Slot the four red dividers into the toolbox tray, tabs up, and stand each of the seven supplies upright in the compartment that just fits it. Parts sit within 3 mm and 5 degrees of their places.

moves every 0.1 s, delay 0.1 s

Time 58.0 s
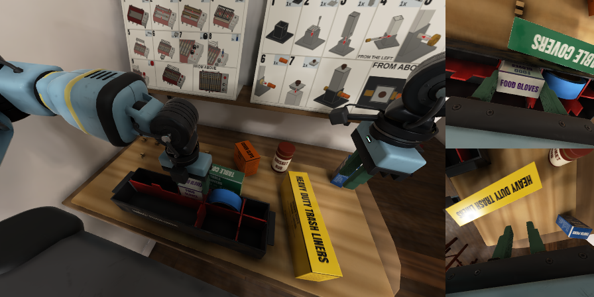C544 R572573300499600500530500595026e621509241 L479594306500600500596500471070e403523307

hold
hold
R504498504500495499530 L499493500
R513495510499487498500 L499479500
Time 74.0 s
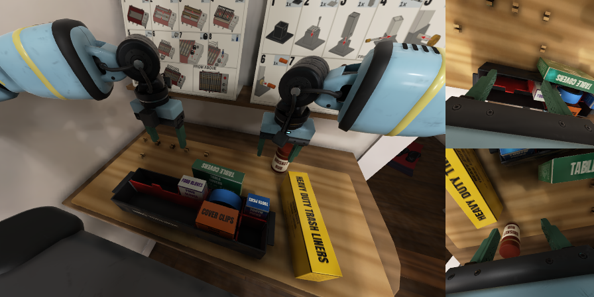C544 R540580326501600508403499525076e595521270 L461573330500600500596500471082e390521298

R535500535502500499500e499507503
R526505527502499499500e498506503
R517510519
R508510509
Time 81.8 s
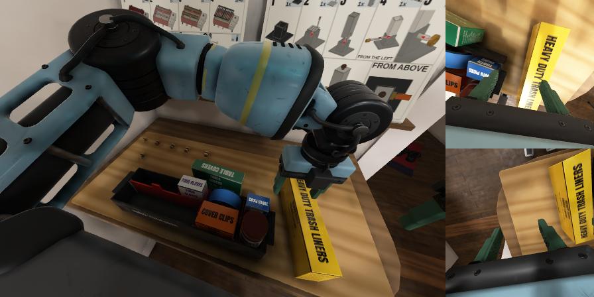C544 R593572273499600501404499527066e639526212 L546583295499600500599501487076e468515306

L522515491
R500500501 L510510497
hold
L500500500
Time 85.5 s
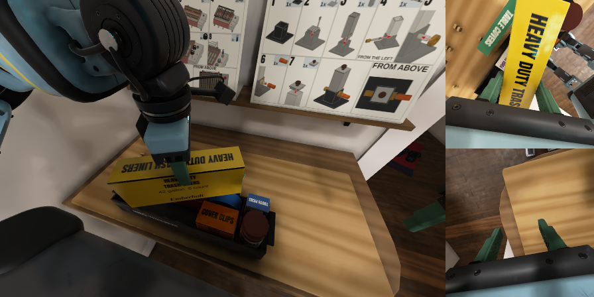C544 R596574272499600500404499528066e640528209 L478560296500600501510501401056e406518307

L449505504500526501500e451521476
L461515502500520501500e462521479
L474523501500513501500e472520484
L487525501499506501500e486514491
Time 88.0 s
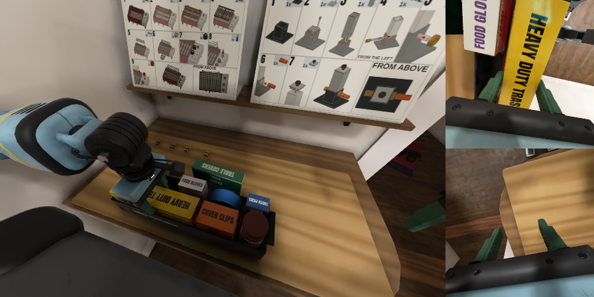C544 R596574273499600500404499528066e640528210 L457596297500600500473500404065e379543294

hold
L500492499
L500477500
L500466500
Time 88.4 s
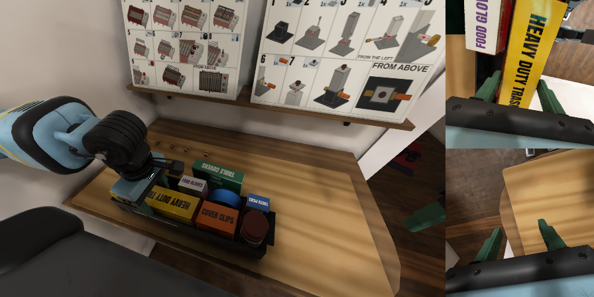C544 R596574273499600500404499528066e640528210 L457594297500600500473500404066e379543293

L500461500
L500462500
Re500501500 L500467500499500500500e503484501
L500477500
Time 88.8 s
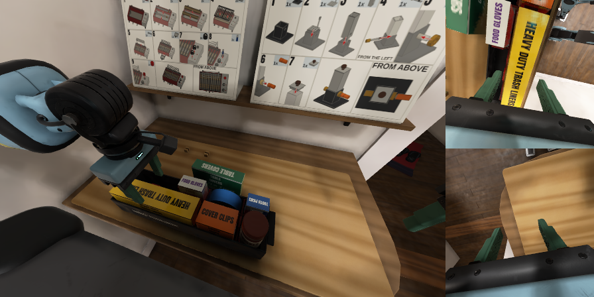C544 R596574273499600500404499528066e640528210 L457578297500600500472500404066e380537294

hold
L500498501
hold
L500500500
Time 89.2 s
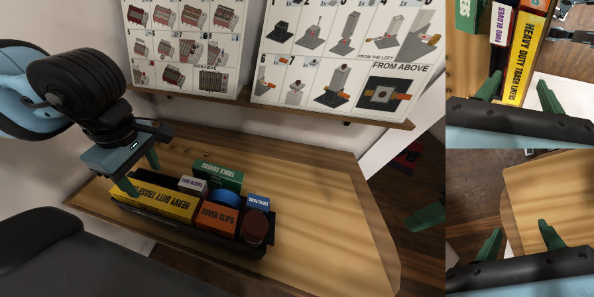C544 R596573272499600500404499528066e640528210 L457573297500600500472500404066e381533294

B498498500
B492491499
B485483499
B479476498
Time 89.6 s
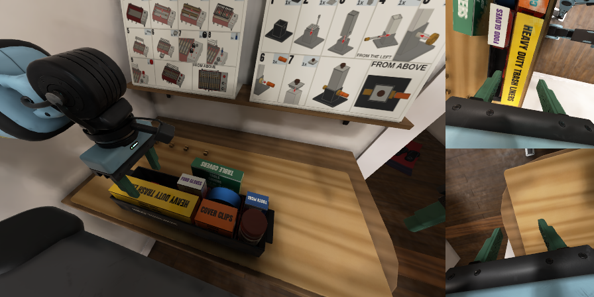C544 R596573272499600500404499528066e640528210 L457573297500600499472499404066e381533294

B476472498
B477473498
B481478499
B488486499
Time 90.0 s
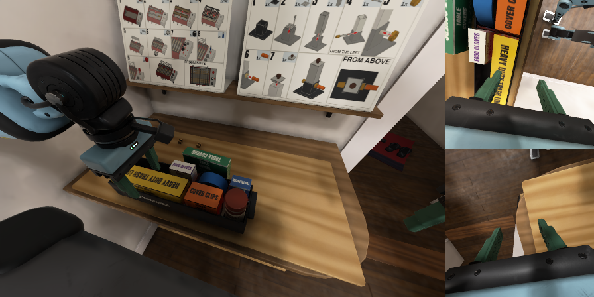C544 R595574273499600500404499528066e638528212 L457573297500600500473500404066e379533296

hold
hold
L500501504500500500490 B500500500
L508497513500501500500
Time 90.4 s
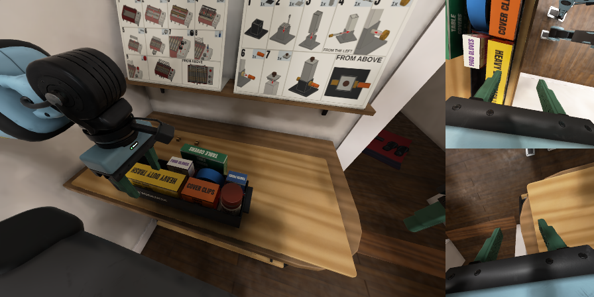C544 R596573272499600500404499528066e640528209 L457573297500600500473500404064e381533293

L518493523
L526500535500502500500
L530510544500503500500
L532514548500503500500e534503522
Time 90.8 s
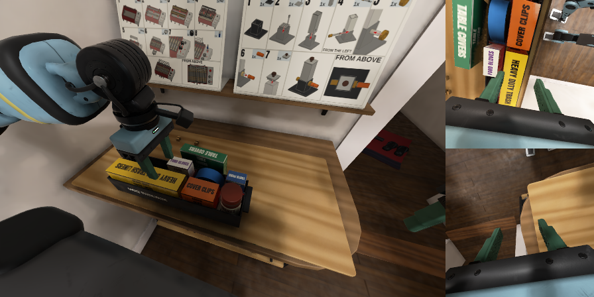C544 R596573272499600500404499528066e640528210 L465573309500600499470499405056e387533300

L533514547e535503520
L532514545501502500500e535505518
L529515541501503500500e533505515
L521516531
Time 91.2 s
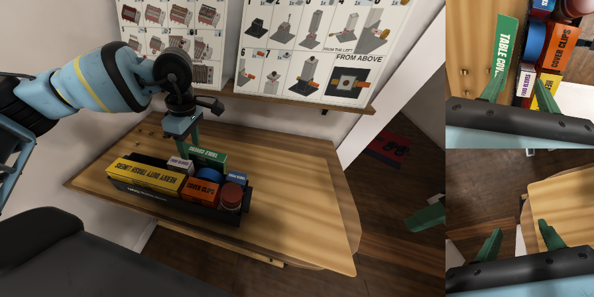C544 R595573272499600500404499528066e640528210 L478579329499600499467499406056e402535309

L513518520501501499500
L506512510
hold
hold
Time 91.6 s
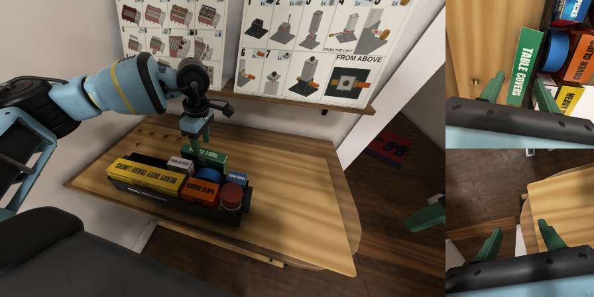C544 R595573272499600500404499528066e640528210 L483584336500600499465499406056e410538312

L500500500
hold
L501502498
L501504496501500500500
L501509497
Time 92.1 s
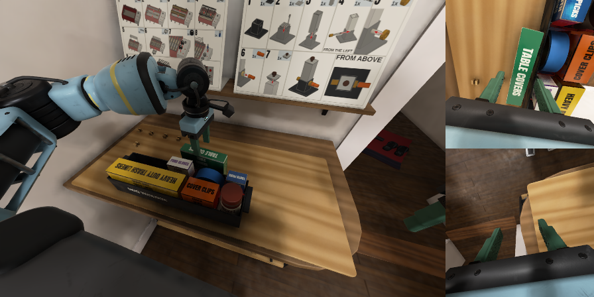C544 R596573272499600500404499528066e640528210 L483585336500600500465500406056e410538312

L500513499
L500515500
L500513500500500500460
L500508500500500500460
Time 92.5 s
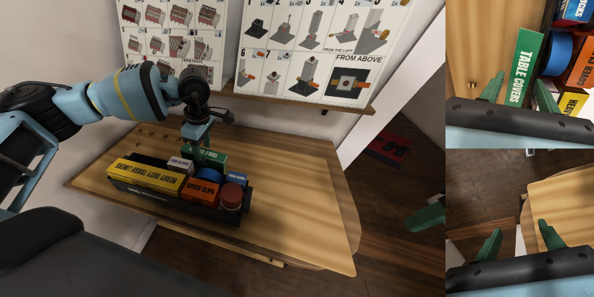C544 R596573272499600500404499528066e640528210 L484590335500600501466501406056e409540312

L500503500500500500460
L500501500500500500464
L500499500
L500490500
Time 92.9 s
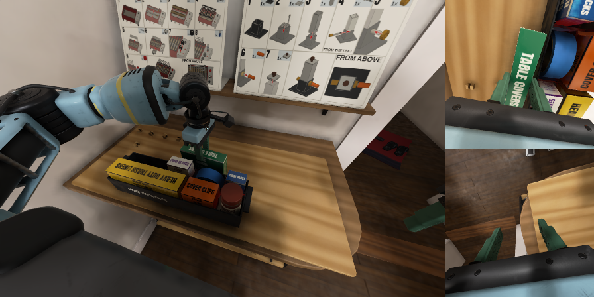C544 R596573272499600500404499528066e640528210 L483592335500600501466501406035e409541312

L500477500
L500462500
L501452500
L501445500e505473499
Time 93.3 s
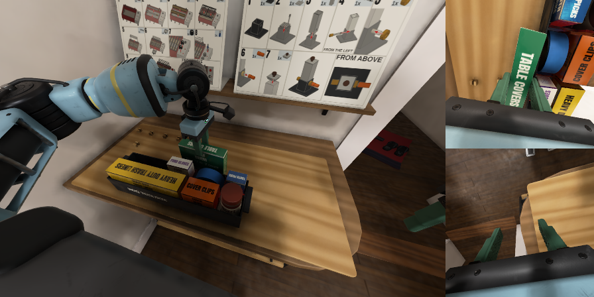C544 R596573272499600500404499528066e640528210 L483583335500600500465500406035e410537312

L499443500e506471497
L492451500e496469492
L481463499500499500500e487473489
L464477499500498500500e471482484
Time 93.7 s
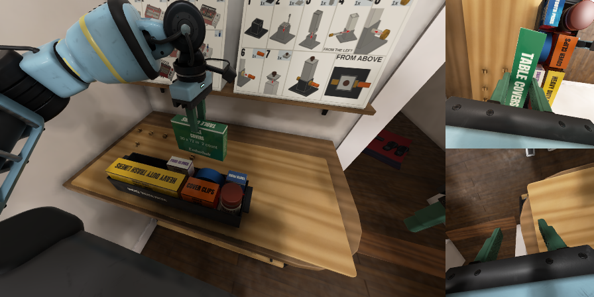C544 R595573272499600500404499528066e639528210 L482560335500600500465500406035e411525310

L450488498500498500500e459492480
L441496497499498500500e453503477
L438499497499497500500e453510475
L440503497499497500500e457513474
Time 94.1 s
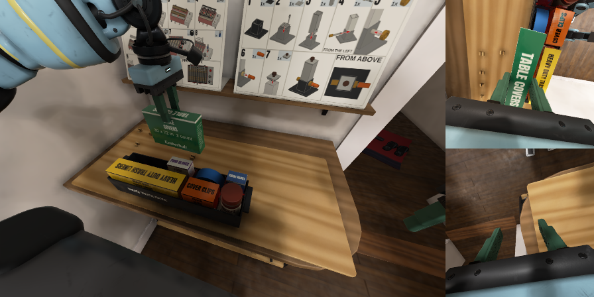C544 R596573273499600500404499528066e640528210 L462554334500600500468501405035e395521302

L445506498500497501500
L458515498500498501500
L471523499
L486526499
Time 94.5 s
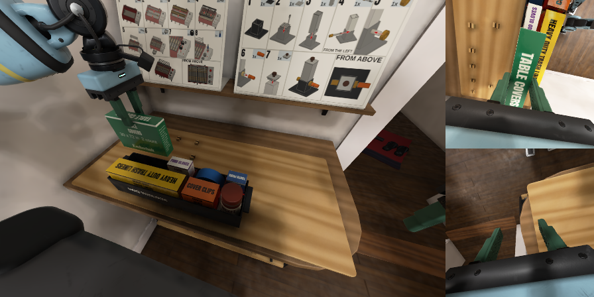C544 R596573272499600500404499528066e640528210 L439557333500600500472500404035e379528291

L496523500
L500514500
hold
hold
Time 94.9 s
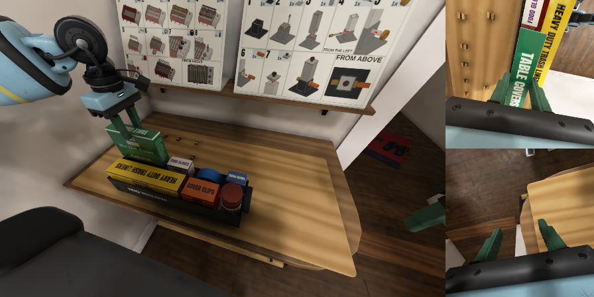C544 R596574272499600500404499528066e640528210 L436567333500600500472500404035e375532288

hold
L501510500500499500500
L501523500501498500500
L500531499
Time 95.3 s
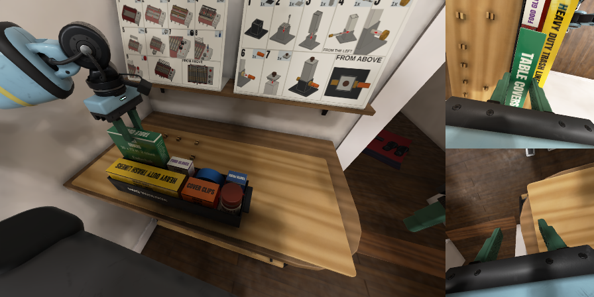C544 R596574272499600500404499528066e640528210 L436571333500600500473500404035e375533288

L500533499
L501532499e497507499
L501528499e498506499
L501521499e498504499
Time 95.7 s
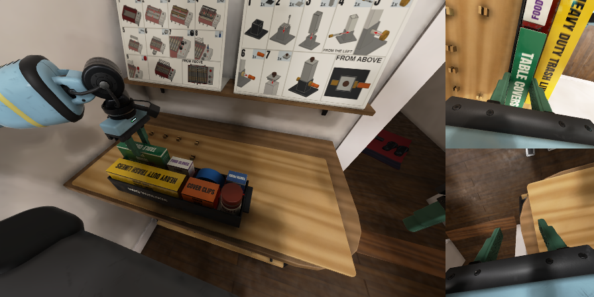C544 R596574273499600500404499528066e640528210 L436585332500600501474501404035e374537287

L500514499
L500505500
hold
L500500500
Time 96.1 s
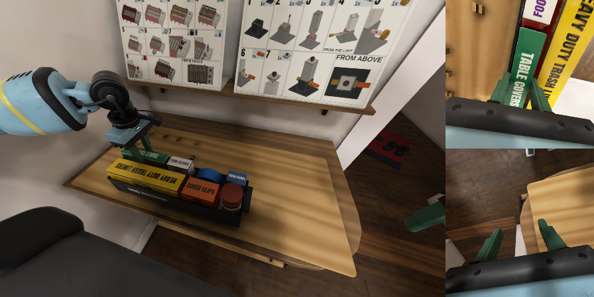C544 R596573272499600500404499528066e640528210 L436590332500600500474500404035e373539286

hold
L500500500500500500511
hold
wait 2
L500498500
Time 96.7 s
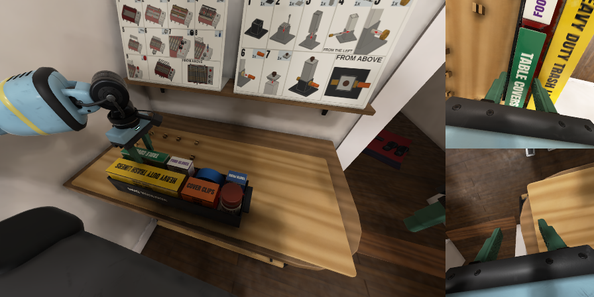C544 R596573272499600500404499528066e640528210 L436590332500600500474500404046e373539286

L500488500
L500476500
L500468500
L500465500
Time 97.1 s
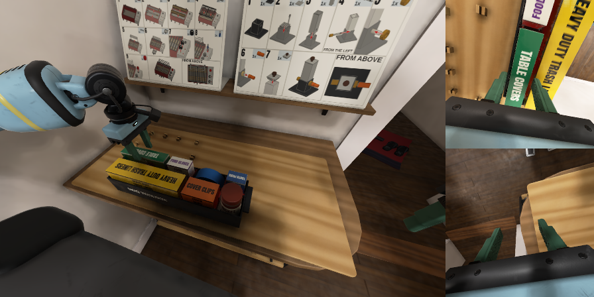C544 R596573272499600500404499528066e640528210 L436585332500600501474501404046e373537287

L500463500
L500464500
L500469500e505488503
L500476500e504489502
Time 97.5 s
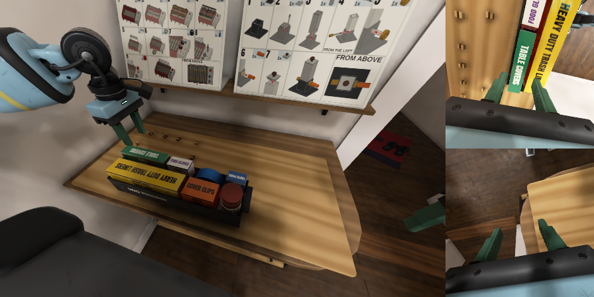C544 R596573272499600500404499528066e640528210 L436569332500600501474501404046e375533288

L500486500e503492501
Le502497501
hold
hold
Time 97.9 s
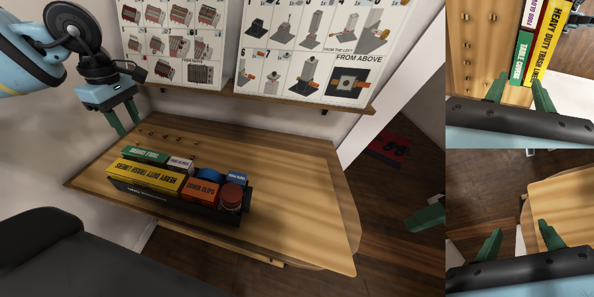C544 R595573272499600500404499528066e640528210 L436562332500600500474500404046e376530288

hold
hold
hold
hold
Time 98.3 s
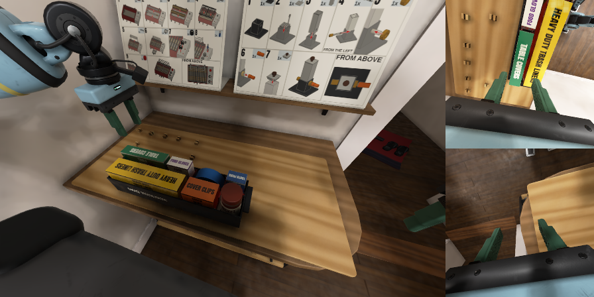C544 R595573272499600500404499528066e640528210 L436562332500600500474500404046e376530288

hold
hold
hold
hold
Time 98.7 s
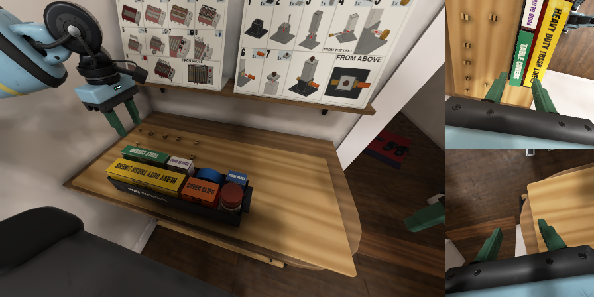C544 R595573272499600500404499528066e640528210 L436562332500600500474500404046e376530288

done
